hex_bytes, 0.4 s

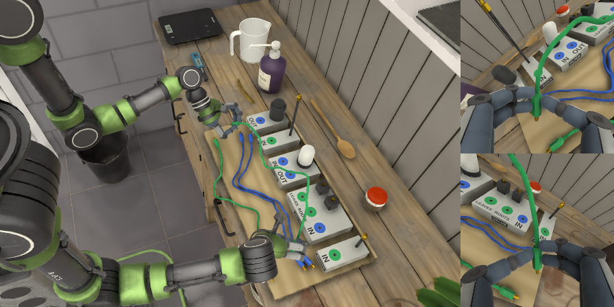R 194 934 376, 74 61 28, 62 -47 -63, 8, tips 0 -14 129, 12 10 131, -12 12 131. L 42 934 792, 78 61 10, -25 46 -85, 8, tips 0 13 129, 12 -12 131, -12 -13 131. Base. Camera 1099, 1 81 58, 100 -2 0

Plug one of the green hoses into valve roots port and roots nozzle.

9358F1925693BE4BE4FFF800800800800800800800800800A818B998497ABD847AFFF800800800800800800800800800800800800
